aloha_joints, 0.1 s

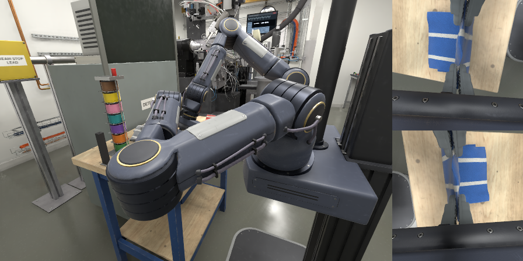R joints -17 56 20 106 -77 26 4, 440 87 916, 26 29 -92, 96 0 27, 4. L joints 59 81 83 121 -104 80 -29, 441 172 918, 27 -19 -94, -96 0 -27, 4. Torso joints 587. Base. Camera 70 653 1247, 42 -83 -37, -90 -44 -3
[1.024, 1.417, 1.456, 2.118, -1.812, 1.399, -0.510, 0.03, -0.289, 0.969, 0.353, 1.857, -1.338, 0.453, 0.062, 0.04, 0.587, 0.000, 0.000, 0.000]

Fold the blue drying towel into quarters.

[1.083, 1.447, 1.402, 2.222, -1.936, 1.370, -0.454, 0.03, -0.414, 0.975, 0.226, 1.950, -1.672, 0.378, 0.475, 0.02, 0.586, 0.000, 0.000, 0.000]
